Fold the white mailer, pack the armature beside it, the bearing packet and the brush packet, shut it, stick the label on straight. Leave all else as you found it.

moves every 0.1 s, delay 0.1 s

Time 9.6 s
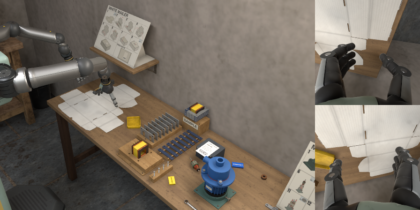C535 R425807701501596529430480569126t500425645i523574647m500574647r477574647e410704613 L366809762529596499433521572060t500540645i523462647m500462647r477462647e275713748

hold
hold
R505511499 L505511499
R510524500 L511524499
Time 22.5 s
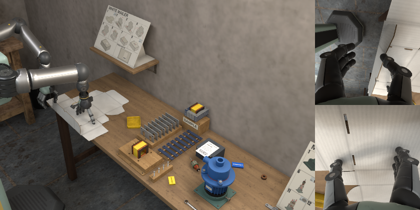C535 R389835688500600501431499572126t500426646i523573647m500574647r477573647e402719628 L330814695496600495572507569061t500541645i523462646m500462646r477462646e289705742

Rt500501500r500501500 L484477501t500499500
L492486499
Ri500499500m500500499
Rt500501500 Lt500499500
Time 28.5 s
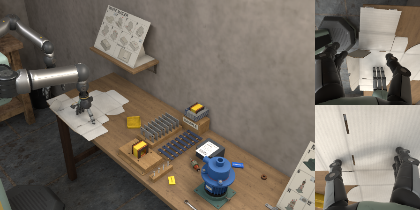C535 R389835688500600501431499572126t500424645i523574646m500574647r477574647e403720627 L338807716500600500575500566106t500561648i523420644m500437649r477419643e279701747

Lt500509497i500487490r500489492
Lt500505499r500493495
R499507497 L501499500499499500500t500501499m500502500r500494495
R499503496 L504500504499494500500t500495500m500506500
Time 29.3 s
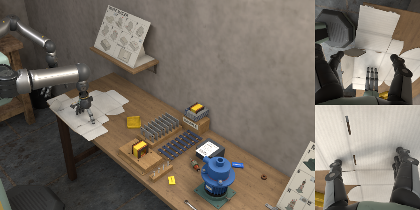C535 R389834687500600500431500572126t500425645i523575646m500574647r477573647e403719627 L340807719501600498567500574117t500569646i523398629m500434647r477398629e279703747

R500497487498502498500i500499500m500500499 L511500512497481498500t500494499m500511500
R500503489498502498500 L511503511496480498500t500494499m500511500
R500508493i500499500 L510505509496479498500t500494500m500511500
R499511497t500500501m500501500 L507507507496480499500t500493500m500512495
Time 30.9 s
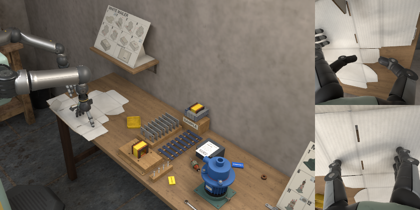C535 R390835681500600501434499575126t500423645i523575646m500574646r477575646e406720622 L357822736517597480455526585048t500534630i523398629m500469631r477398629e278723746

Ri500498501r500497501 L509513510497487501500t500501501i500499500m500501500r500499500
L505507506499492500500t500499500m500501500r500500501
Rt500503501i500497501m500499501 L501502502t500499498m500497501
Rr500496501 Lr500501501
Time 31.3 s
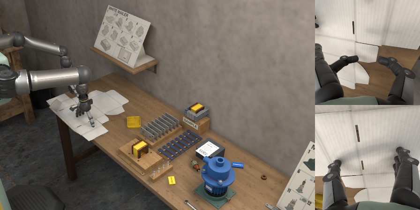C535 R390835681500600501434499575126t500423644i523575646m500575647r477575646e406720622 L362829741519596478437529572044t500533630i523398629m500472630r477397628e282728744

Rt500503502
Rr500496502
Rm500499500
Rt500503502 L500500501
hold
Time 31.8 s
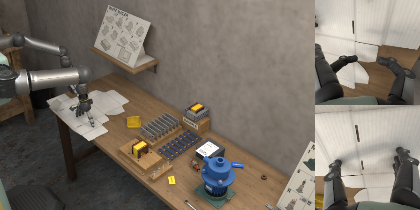C535 R389835681500600501434499575126t500424645i523574646m500574647r477574646e406720622 L362829741519596478437529572044t500532629i523397629m500470631r477397629e281728744

hold
hold
L501508501
L502516502499500500500
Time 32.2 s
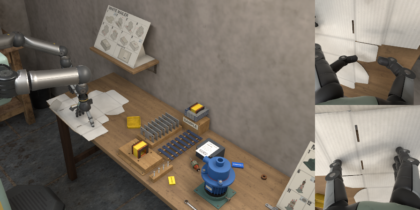C535 R389835681500600501434500575126t500424645i523574646m500574647r477574647e405720623 L362829741519596478437529572044t500532629i523397629m500470631r477397629e282728744

L501518501
Rt500503501 L501515501
Ri500497502 L500511501
L500507501
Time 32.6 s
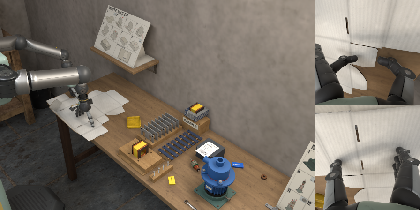C535 R389835681500600501434500575126t500424645i523574646m500574647r477574647e405720623 L363836742519596477437530571044t500532629i523397629m500470631r477397629e285732741

hold
hold
L501502498
L503501496t500501501
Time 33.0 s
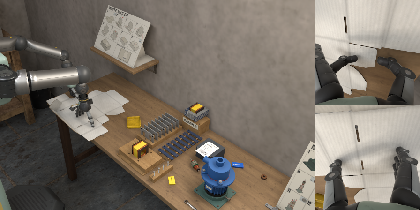C535 R389835681500600500434500575126t500424645i523574647m500574646r477574646e405720623 L363837742519596478436529572044t500531628i523397629m500470631r477397629e285733741

Rt500503501 L504501494
L503501495
Rr500496502 L502501497
hold
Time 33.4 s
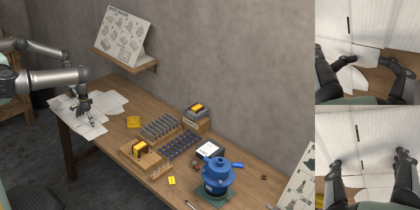C535 R389835681500600500434500575126t500424645i523574647m500574646r477574646e405720623 L364837741519596478436529572046t500534629i523397629m500470631r477397629e286733740

Ri500496501 L501498498497500497500
L501494498495500495500
L500491498493500495500t500497499
L500489498492501494500t500496499
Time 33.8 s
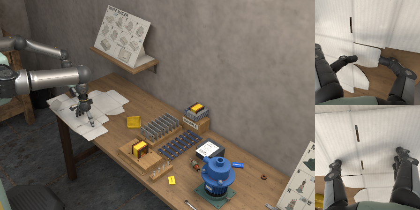C535 R389835681500600501434499575126t500424645i523574647m500574647r477574647e406720623 L364835740523594474438534570047t500535630i523397629m500470631r477397629e284733741

Rr500496501 L502487498492501493500e488497506
L503485497491500492500t500495499e487497506
L505484494492500493500t500495498
L507484491494500495500t500494498
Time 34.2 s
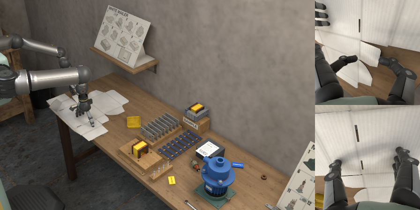C535 R389835681500600501434499575126t500424645i523574647m500574647r477574647e406720622 L364829740532588464442548566047t500535630i523397629m500470631r477397629e278732744

Ri500497501 L512485485498500498500
L517487479501501501500
L521492475505501505500t500496501
L522499474508500508500t500498503
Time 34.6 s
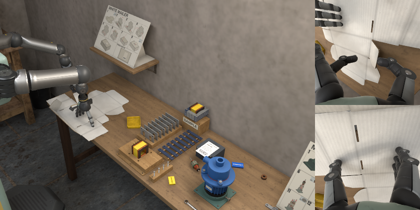C535 R389834681500600501434500575126t500425645i523573647m500573647r477573647e406720623 L369822735532587464442548565041t500529625i523397629m500470631r477397629e277730745

Ri500498501m500501500r500497501 L522505474509501508500t500501505
L521510475509501508500t500505507
L519511479507500506500t500506505
L517509481506500505500t500505503
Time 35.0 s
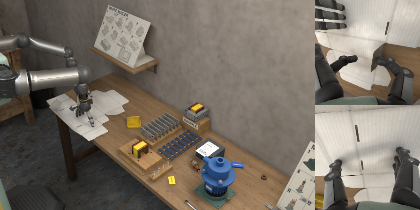C535 R389835681500600501434499575126t500425645i523574646m500574646r477574646e405720623 L378824725521595476437532571041t500529629i523397629m500470631r477397629e292728739

L513514484504500504500t500504502
L512518486503500502500t500503501
Rr500496502 L509520489
Ri500497502 L506519493t500502500
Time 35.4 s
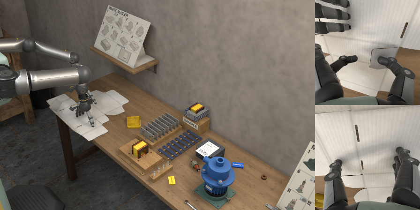C535 R389835681500600501434500575126t500425645i523574646m500574646r477574646e405720623 L384831718516597481436525573045t500533631i523397629m500470631r477397629e303730729

L503512497t500501499
Rt500501501r500496502 L500502500500500500500
L496491504501500501500
Ri500496501 L492482510503500502500
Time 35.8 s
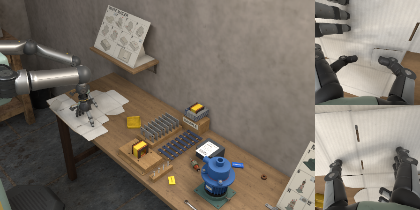C535 R389835681500600500434500575126t500425645i523574647m500574647r477574647e405720623 L384834717515597482436524573046t500534630i523397629m500470631r477397629e306733726

L488478516505500504500t500499501
L484481520507500506500e503482505
Rt500501500 L485489525508500507500t500499500e507484499
L488499528507500507500t500499499
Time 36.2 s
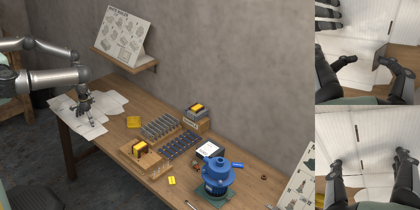C535 R389835681500600501434500575126t500425645i523574646m500574647r477574647e405720623 L379826724509599490435513574046t500533630i523397629m500470631r477397629e304726730

L491504529506500506500
L494506526505500505500
Rt500501500 L496504515503500503500
hold
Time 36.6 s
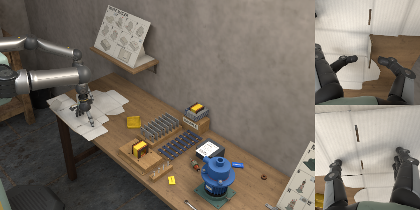C535 R389835681500600501434499575126t500425645i523574646m500574647r477574647e405720623 L375828735500600499434501575045t500532629i523397629m500470631r477397629e308725726

Rt500500501 L499500501501500500500
hold
Lm500502500
Rt500501500i500497502 Lt500497500m500505500
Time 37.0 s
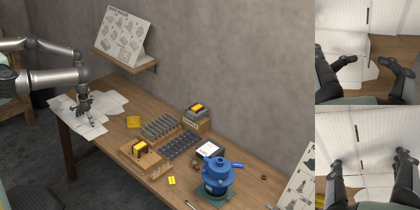C535 R389835681500600501434499575126t500424645i523574646m500574647r477574647e405720623 L375828736500600500434500575045t500532629i523397629m500470631r477397629e309725726

Lm500505500
Rt500500499m500501500r500497501 Lt500497500m500505500
Rr500497501 Lt500494500m500505500
Rt500500499 Lm500505500
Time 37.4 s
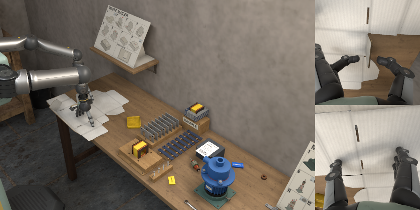C535 R389835681500600501434500575126t500425645i523574647m500574647r477574647e405719623 L375828736500600500434500575037t500530629i523397629m500475631r477397629e309725726

Lm500505500
Lt500496499m500505500
Lt500497499m500505500
Ri500496501 Lt500496499m500505500
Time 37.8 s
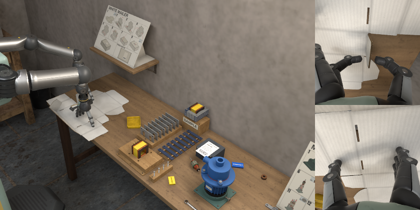C535 R389835681500600501434499575126t500424644i523574647m500574647r477574647e405720623 L375828736500600500434500575026t500525629i523397629m500481631r477397629e309725726

Lt500496500m500505500
Rt500500501 Lt500496500m500505500
Lt500496500m500505500
Lt500496500m500505500
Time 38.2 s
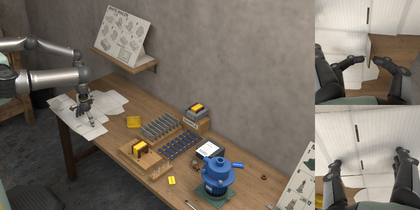C535 R389835681500600501434499575126t500424644i523574646m500574647r477574647e406720623 L375828736500600500434500575017t500521629i523397629m500487631r477397629e309725726

Lt500495500m500505500
Rm500500499 Lt500495500m500505500
Rt500501500 Lt500495500m500505500
Lt500495499m500505500
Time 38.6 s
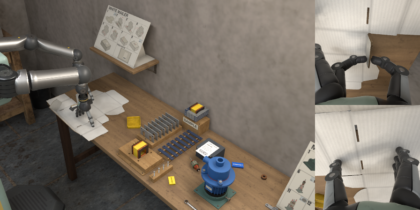C535 R389835681500600501434499575126t500424645i523574647m500574646r477574647e405720623 L375828736500600500434500575007t500516630i523397629m500492631r477397629e309725726

Rm500501500 Lt500495499m500503500
Lt500495499
Rt500501501 Lt500499499m500503498
Lt500498498i500504503m500506496r500502502
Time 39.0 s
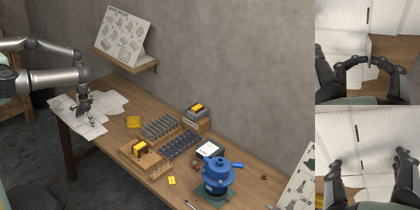C535 R389835681500600501434499575126t500424645i523574646m500574646r477574646e405720623 L375828736500600500434500575000t500512630i523397629m500495631r477397629e309725726

Lt500496496i500506505m500510493r500506505
Li500506505r500507506
Lt500494497i500506505m500510494r500507506
Li500506505r500506505
